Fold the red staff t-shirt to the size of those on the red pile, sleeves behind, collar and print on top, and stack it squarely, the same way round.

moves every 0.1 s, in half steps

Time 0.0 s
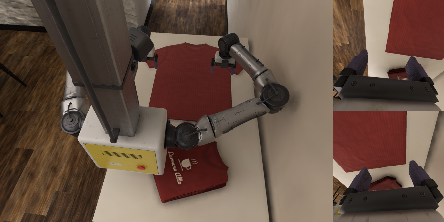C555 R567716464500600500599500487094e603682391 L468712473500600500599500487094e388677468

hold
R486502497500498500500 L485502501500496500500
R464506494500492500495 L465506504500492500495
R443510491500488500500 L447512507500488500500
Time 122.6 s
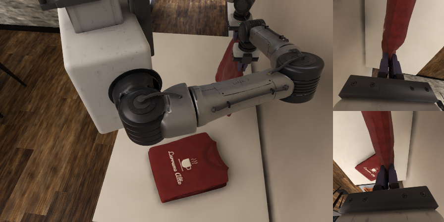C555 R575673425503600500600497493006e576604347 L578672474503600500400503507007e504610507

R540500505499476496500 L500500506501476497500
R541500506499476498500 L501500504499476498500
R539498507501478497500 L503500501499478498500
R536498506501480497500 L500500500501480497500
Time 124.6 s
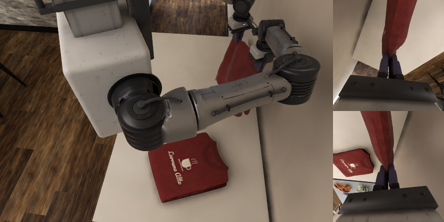C555 R593672424507600502595493530006e575606345 L578672471507600502404507471007e502611502

B480459500
B476452500
B473446499
B471442499
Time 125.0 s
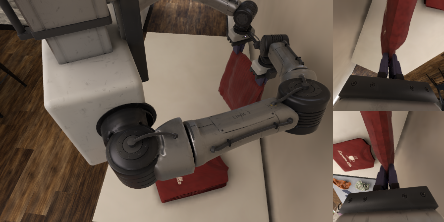C555 R590673405507600502595493530006e572606323 L576672452506600502404507471007e499611480

B470441500
B471442500
B473444500
B475449499
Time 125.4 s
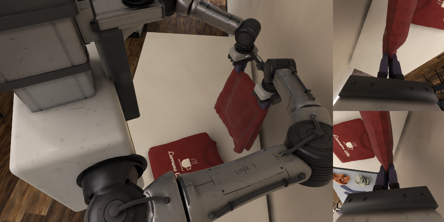C555 R586673373507600502595493529006e568606295 L572673420507600502404507471007e496611452

B477456499
B481463500
B487472500
B492483500
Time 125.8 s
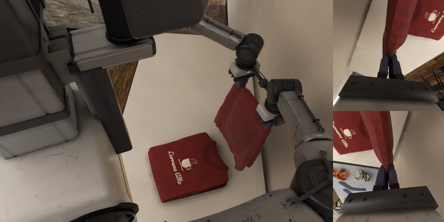C555 R584673354507600502595493529006e566606276 L570673401507600502404507472007e493611434

B496494500
hold
hold
hold
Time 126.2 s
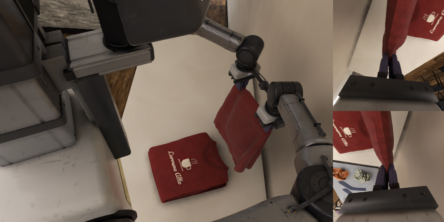C555 R583673353507600502595493529006e566606274 L569672400507600502404507472007e493611432

hold
hold
hold
hold
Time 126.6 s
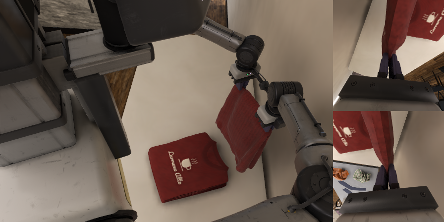C555 R583673353507600502595493529006e566606274 L569673400507600502404507472007e493611432

hold
hold
hold
hold
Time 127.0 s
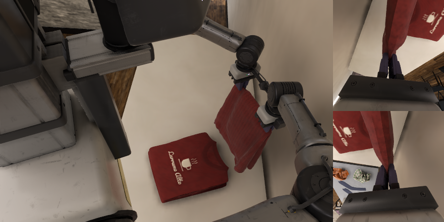C555 R583673353507600502595493529006e566606274 L569673400507600502404507472007e493611432

hold
hold
hold
hold
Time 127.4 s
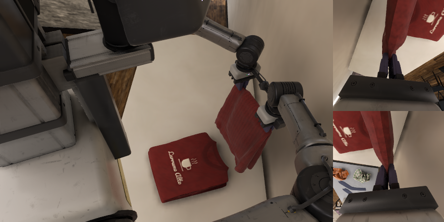C555 R583673353507600502595493529006e566606274 L569673400507600502404507472007e493611432

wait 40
R498506501 L498506501
R498514501 L498514501
R500520500 L498520501
R500520500 L500518500
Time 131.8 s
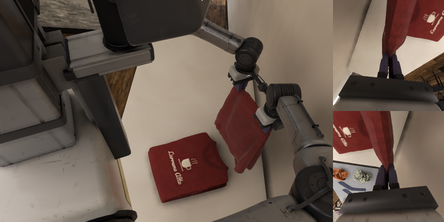C555 R583675353507600502595493529006e565607275 L569675400506600502404507472007e493613432

R498520501 L500518500
R498520501 L498520501
R499520498 L498522501
R499520498 L498522501500498500500
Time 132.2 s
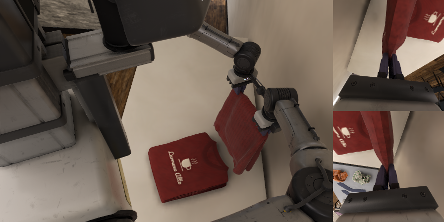C555 R583680353507600502595493529006e565610275 L569680400506600502404507472007e493615432

R497522499 L498522501
R496522501 L496522501
R496522501 L496522499
R497520499 L494520500
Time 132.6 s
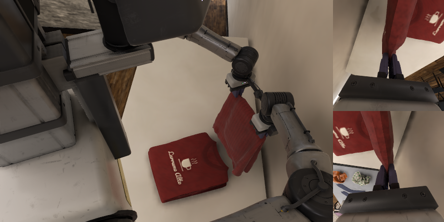C555 R582684353507600502595493529006e565613276 L568684400506600502405507471007e493617431

R495520498 L493520498499500498500
R490522497499500498500 L491522499
R486522497 L487522498
R483520495e500502500 L484520497
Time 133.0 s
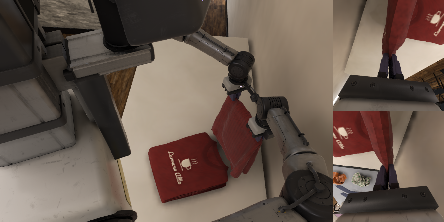C555 R580689352507600502595492529006e565616275 L566689400507600502405507471007e491620432

R483518494502500499500 L483518494501498497500
R481516494 L481516494
R480516492501500497500 L479516495
R477512496 L478512493499500498500e486498509
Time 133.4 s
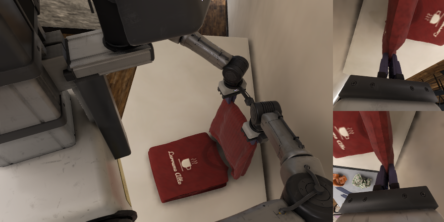C555 R576693351508600503595491529006e565616274 L562693398508600503405509471007e489621433

R476510494501500496500 L476510492501500496500
R474508493501500496500 L474506493502500495500
R469506490501498496500 L469506492
R467504491501498496500 L467506491501500496500
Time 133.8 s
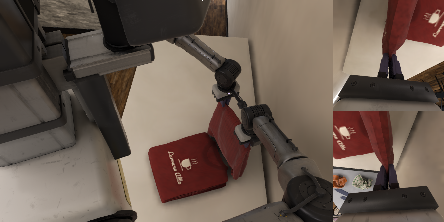C555 R571695350511599503595489529006e565616273 L557695397511599503405512471007e485621436

R467506491502500495500 L465506492501500496500
R466508489502500495500e502490495 L464508490502500495500
R465508487502500495500 L466508489502500495500
R464508490502500493500 L464510488502500493500
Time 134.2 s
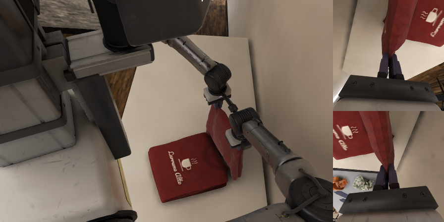C555 R563696347515599505594484529006e566615272 L548696394515599505405516472007e480622438

R462512490502500493500 L462512488501498491500
R460514489501500491500 L462514488501498491500
R460516489503500490500 L462516490503500490500
R460518489503498490500 L460518489504500492500
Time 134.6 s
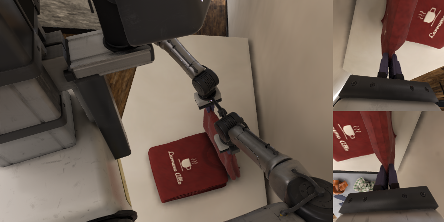C555 R554699345522597507593477528006e565616273 L540699392522597506407523472007e474624441

R462518488502498493500 L460518489504500492500
R462518488504500492500 L462518488501500491500e479508506
R464518488503500490500 L464518490501500491500
R464520490503500490500 L464520490503500490500
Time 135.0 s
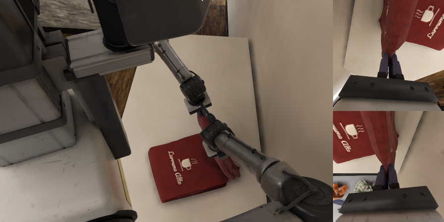C555 R547703342527596509592472528006e565619274 L533703390527596508408528472007e469627442

R465520492503500490500 L464520490503500490500
R466520489503500490500e492512518 L466520489503500490500
R469520490501500491500e492512518 L469520492503498490500
R471520491501500491500 L471522491503498490500
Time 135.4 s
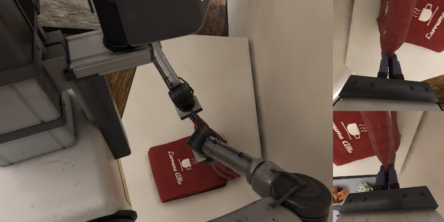C555 R540707340533594511590465527006e563623277 L525707387534594510410535473007e465631442

R471522491503500490500 L471522491504500492500
R471520491503500490500 L471520491502500493500
R474520493502500493500 L474518493502500493500
R476518492502500493500 L476520492502500493500
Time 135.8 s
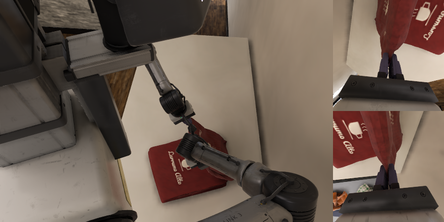C555 R533712338540591512587458526006e561628280 L519712385540591512413541473007e461635442

R478518491502500493500 L478520493502500493500
R479516495502500495500 L479516495502500493500
R489510498 L487508498
R497502499
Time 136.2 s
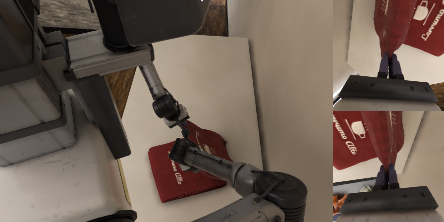C555 R529716337543589513586455526006e559632282 L515716384543589513415545474007e458638442

L502500499
hold
hold
R500500500
hold
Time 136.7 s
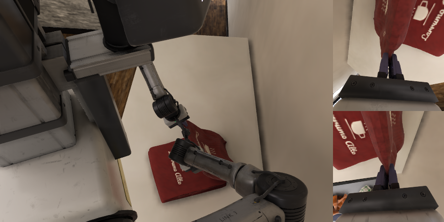C555 R529716337543589513586455526006e559632281 L515716384543589513415545474007e458638442

hold
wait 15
R493506498501500496500 L493506498501500497500
R486512497502500495500 L485512495502500495500
R481514494502498495500 L480514492502500495500
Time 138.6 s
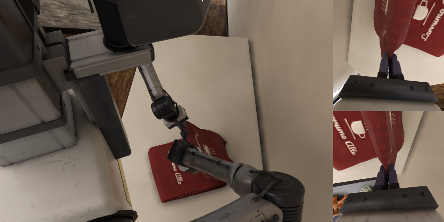C555 R528716337545589513585454526006e558634282 L514717384544589514415546474007e457639441

R481516494502498493500 L481514494502500493500
R479516495502500493500 L481516494502500493500
R476518494502500493500e484532504 L477520496502500493500
R478520491502500493500e485544493 L478520493502500493500
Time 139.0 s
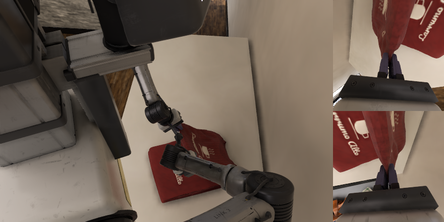C555 R523720335549586515582449525006e555639284 L509721382549586515418551475007e455643441

R478522491502500493500e482544496 L476520492502500493500
R476522494503500490500e480536503 L474522493504500492500
R475522494503500490500e478540499 L475522494504500492500
R474522493504500492500e477550489 L474524493504500492500
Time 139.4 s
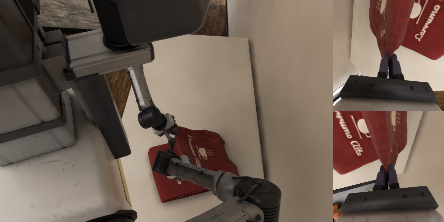C555 R518725334554583516579444524006e551648283 L504725381553583517421556476007e452647439

R473524491503500490500e476544494 L474524493503500490500
R474524493503500490500 L476524492503500490500
R473526495503500490500 L475524494503500490500
R473526491502500493500e473540497 L474526493502500493500e494520489
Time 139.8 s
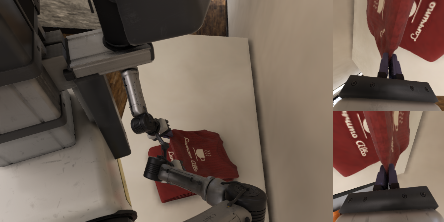C555 R513731332559579518575438523006e545656283 L498731379559579519425562477007e449652437

R473528491502500493500e473546484 L471528489502500493500
R475528490502500493500e470544488 L473528491502500493500
R473528491502500493500e469542486 L472530493502500493500
R474528493502498493500e465546481 L474528493502500493500
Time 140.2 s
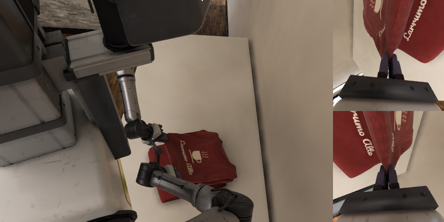C555 R508736330562576519572435522006e539666281 L493736378562576519427565478007e447656434

R473530491502498493500e463548475 L475528490502500493500
R475528490504500492500e463546473 L476528492502500493500
R476528492504500492500e461544474 L476528494502500493500
R478526493502500493500e461540476 L476526494502500493500
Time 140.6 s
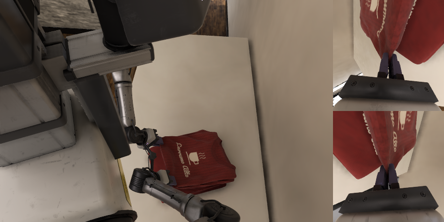C555 R501743328567572521568430521006e531676275 L487743376567572520431570479007e445661431

R480524492502500493500e463536475 L478526493502500495500
R481524494502500495500e463534475 L481524494502500495500
R483524495502500495500e465532474 L483522495502500495500
R483522495e469526479 L483522495
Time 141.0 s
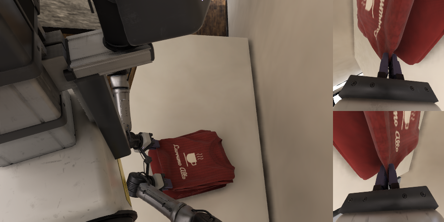C555 R498748327569569521566428520006e523683270 L483748374569569521434572480007e443666428

R483520495501500497500e471520485 L483520495501500497500
R485518495501500496500e474516488 L486520497501500496500
R485518495e474516488 L485520495
R488518496501500497500e476516487 L488518496501500497500
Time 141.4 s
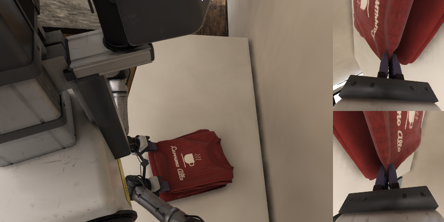C555 R494753326571567521564426520006e517688267 L480753373571567522436574481007e442669425

R490516495501500497500e476514487 L489516498501500497500
R490516497501500497500e479512489 L490514497501500497500
R490514497501498497500e479512489 L490514497501500497500
R492512496501500497500e479512489 L493512498501500497500
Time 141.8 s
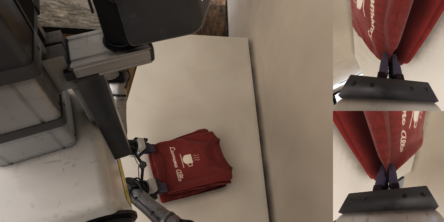C555 R492756325572565522562424519006e512690264 L478756373572565522437576481007e442671423

R492512496501500497500e479510490 L493512498
R493510498e481510490 L493510498499500498500
R494508500e483508489 L493508498
R497506499499500498500 L497506499
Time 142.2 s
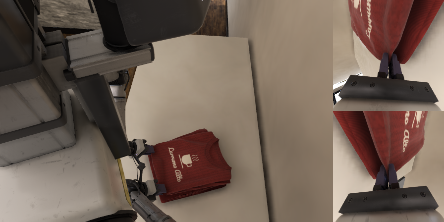C555 R491758325573564523562424519006e508692262 L476758372573565522438576481007e441672422

L500502500502500499500
R500500500 L500500500
hold
hold
hold
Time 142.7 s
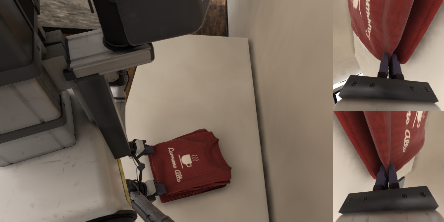C555 R491759325574564522561423519006e507693262 L476759372573564523438577482007e441673421

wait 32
R498500501502500499500 L500500500499500498500
R498500501503500497511 L500502500501500496511
L499502498501500496500
R500502500501500497516 L499502498501500496516
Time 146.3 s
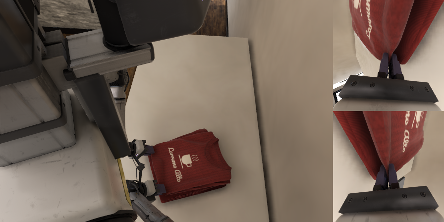C555 R491759325574563523560422518009e507693262 L476759372575563523440578482007e441673421

R500500500
R498500501502502499509 L498500501500500500521
hold
R500500500500500500500 L498498501
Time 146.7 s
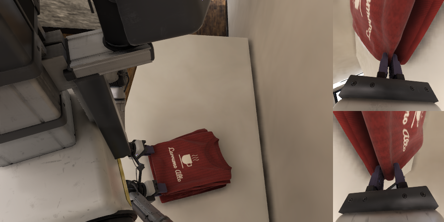C555 R491759325575562523559421517027e506693262 L476759372575562523441579482013e441674421

R500498500
hold
hold
R500500500500500500503 L500500500500500500503
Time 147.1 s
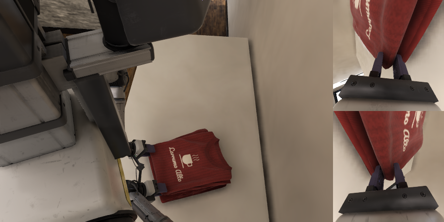C555 R491759325575562523559421517027e506693262 L476759372575562523441579482028e441673421

R498500501
R496498499500500500504 L497498499
R490496497 L490496497
R488496496500500500504e488506491 L486496497
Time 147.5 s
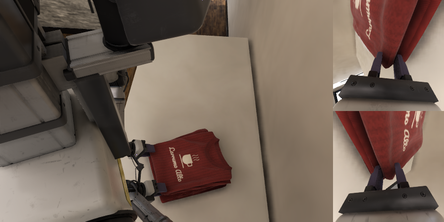C555 R490758325575562523559421517031e506693262 L475758372575562523441578482031e440673421

R483494495e486508490 L483494495
R481494494e488506491 L481492494500500500503
R476492494499500503500e484508487 L476492494499500503500
R471490491498500505503e477510479 L471490491498500505504
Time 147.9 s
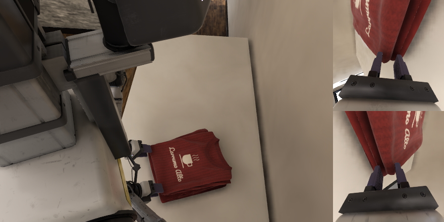C555 R486757324575562523560422518032e503695260 L471757371575563523440578482031e438673421

R469488490498500505500e480508480 L469488490498500505500
R469486490498500505500 L469488490498500505506
R474486493498500507500 L472486493500500506500
R476484494498500507507 L477482496498500507505
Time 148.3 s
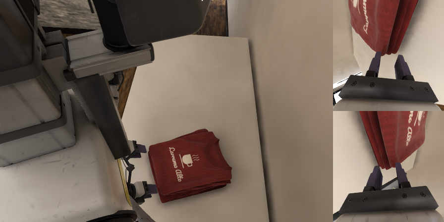C555 R479754322571566522564425519035e500696256 L464754369572566522437575481037e435672422

R481482494497500510500 L482482496497500510500
R483480495497500514506 L483480495497500514506
R486476497495500517500 L485476495495500517500
R488474496494500517505 L488474496494500517506
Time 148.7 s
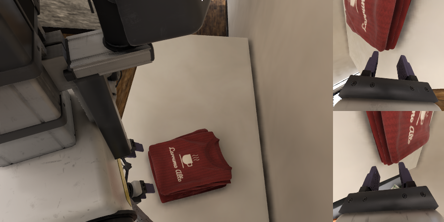C555 R475749320565573520570432521048e500696254 L461749368565573520430568479048e434668426

R487470498495500517500 L489470498494500517500e503476520
R489468498495500517506 L488468496495500517505e505476519
R490464495495500517500 L488464496495500517500
R490462495495500517505 L488462496495500517506
